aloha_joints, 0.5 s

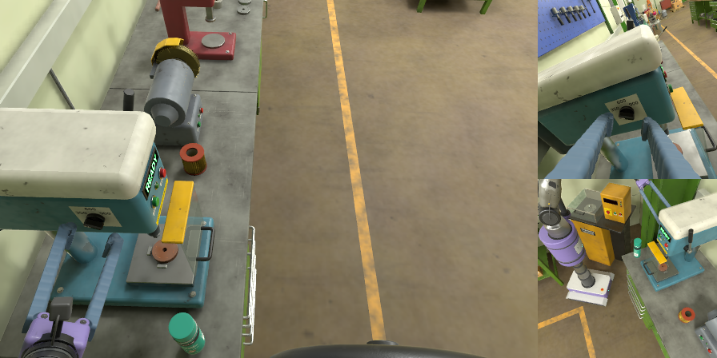R joints -30 27 112 96 -52 -15, 847 100 481, 69 -51 -52, -73 -48 -49, 64. Torso joints 386. Camera 353 157 1179, 33 -48 -81, -82 -58 1
[-0.524, 0.477, 1.950, 1.675, -0.912, -0.254, 0.34, 0.386]

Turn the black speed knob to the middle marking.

[-0.513, 0.496, 1.951, 1.625, -0.923, -0.208, 0.34, 0.386]
